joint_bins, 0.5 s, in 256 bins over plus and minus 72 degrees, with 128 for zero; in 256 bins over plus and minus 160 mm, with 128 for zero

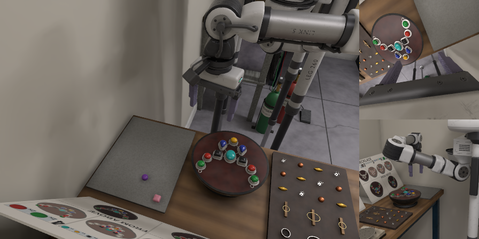R joints -47 110 73 130 65 90 -73, 552 -135 193, 1 1 -100, -23 -97 -1, 93. Torso joints 653. Camera 994 -75 590, -67 -22 -71, -32 95 1

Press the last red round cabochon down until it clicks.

127 129 124 132 125 128 124 255 128
